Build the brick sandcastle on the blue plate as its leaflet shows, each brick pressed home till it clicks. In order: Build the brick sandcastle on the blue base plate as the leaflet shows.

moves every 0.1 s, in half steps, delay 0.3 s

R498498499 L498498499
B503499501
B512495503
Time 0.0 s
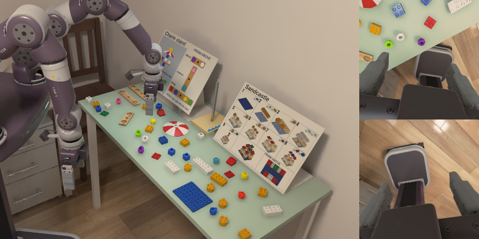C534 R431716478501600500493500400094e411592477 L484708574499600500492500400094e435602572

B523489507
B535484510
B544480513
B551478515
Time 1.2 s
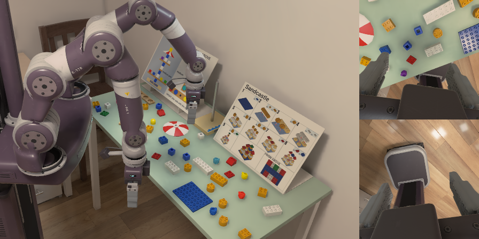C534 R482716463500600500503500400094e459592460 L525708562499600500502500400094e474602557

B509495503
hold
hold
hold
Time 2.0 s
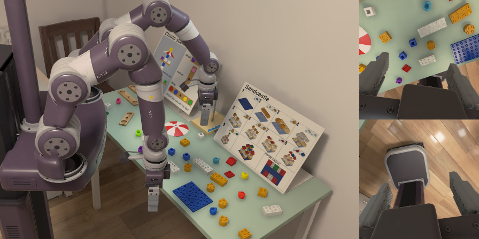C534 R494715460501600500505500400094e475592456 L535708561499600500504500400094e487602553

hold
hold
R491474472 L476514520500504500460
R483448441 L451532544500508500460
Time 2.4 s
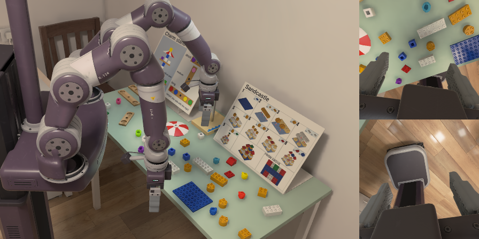C534 R495716460500600500505500400094e475592456 L536708561499600500504500400094e488602553

R473430424 L431540559500512500460
R470422416 L423546566501512498482
R472420412 L422548570501512498500
R473424415 L422550570502514501500
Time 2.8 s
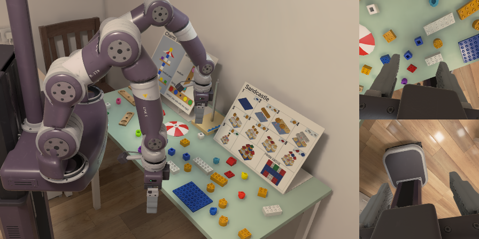C534 R492708452501600501505501400094e470587451 L529713567499600499500499400052e487602556

R478436428 L421550572502514501500
R482452443497500503500 L423550572502514501500
R489472466 L421550572502512501500
L421550572503512499500
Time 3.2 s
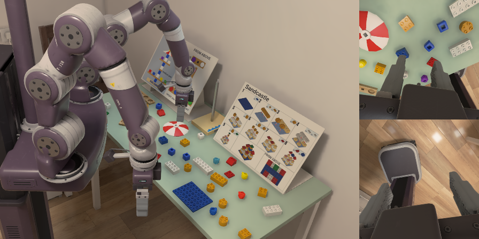C534 R487692434502600501505501400094e451578443 L513724582499600499490499400043e484604568

L419552571503514499500
L422550570502514501500
L425550567502512501500
L433552559502512501500
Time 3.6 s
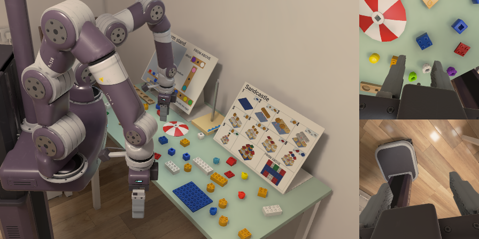C534 R485687428501600500505500400094e445576443 L496735597500600499481499402043e480610582

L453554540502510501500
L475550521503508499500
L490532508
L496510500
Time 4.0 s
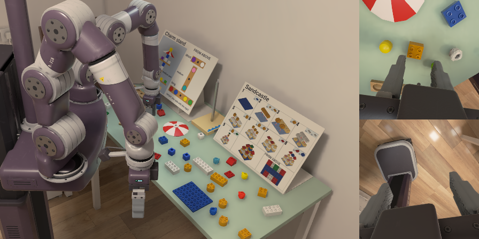C534 R485687428500600500505500400094e445576443 L483745609500600499472499404043e472620597

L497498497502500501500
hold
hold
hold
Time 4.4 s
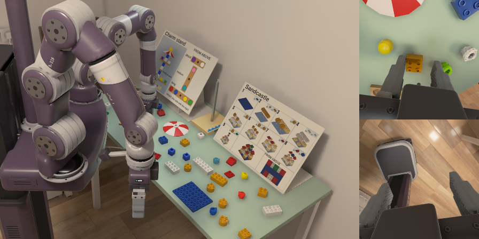C534 R485687428500600500505500400094e445576443 L480752612500600500469500405043e470627601

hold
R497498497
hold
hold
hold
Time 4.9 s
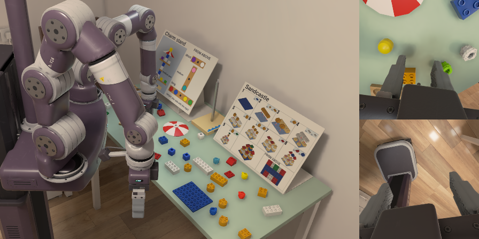C534 R485687428500600500505500400094e445576443 L480752612500600500469500405043e471626601

L481484507500494500500
L463474518500490500500
L445480528500488500500
L437496533500486500500
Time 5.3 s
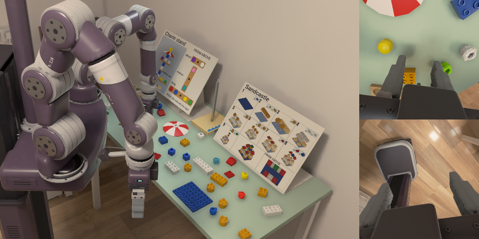C534 R485687428500600500505500400094e445576443 L479752612500600500469500405043e471627601

L445512528500488500500
L465520519500490500500
L483514508
hold
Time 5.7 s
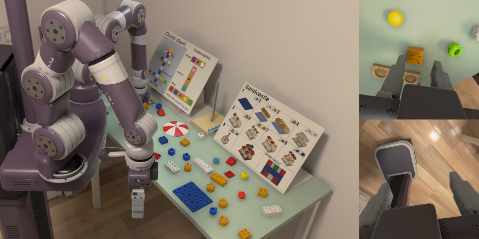C534 R485687428500600500505500400094e445576443 L468749618500600500479500402043e462623605

hold
L499498497
L501500498
L508504497500494500500
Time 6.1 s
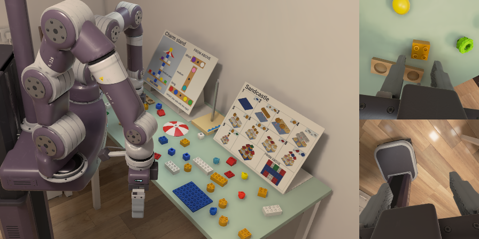C534 R485687428500600500505500400094e445576443 L465752620500600500482500402043e458626608

L516508494500490500500
L511514494
L503518497
L498528499
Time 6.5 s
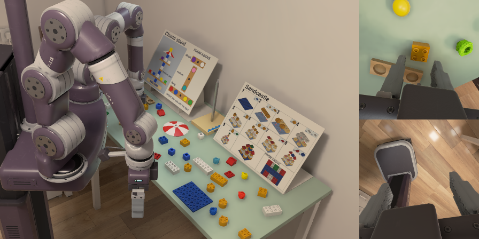C534 R485687428500600500505500400094e445576443 L466753620500600500485500401043e459627608

L499536497
L499530497
L499520497
L498510499
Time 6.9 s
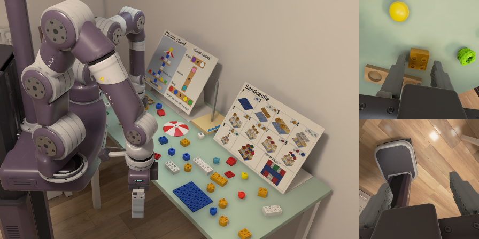C534 R485687428500600500505500400094e445576443 L467758619500600499486499401043e461631609

hold
hold
L499498497500500500460
L501498498500500500460
